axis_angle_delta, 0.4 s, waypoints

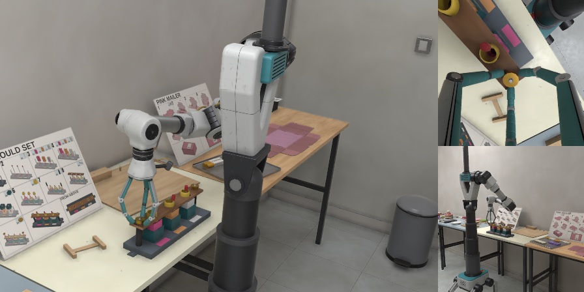R 313 -9 907, 0 0 -100, -24 97 0, 31, tips 0 -22 199, 19 12 199, -19 11 199. Base. Camera -387 1265 1705, 32 -88 -35, -92 -38 9

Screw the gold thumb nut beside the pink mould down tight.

position: 0.0 0.0 0.0; rotation: 0.00 0.00 1.00 54.5; gripper: 3.6; thumb: 0.0 -0.3 0.0; index: 0.3 0.1 0.0; middle: -0.2 0.1 0.0
base: 0.0 0.0 0.0
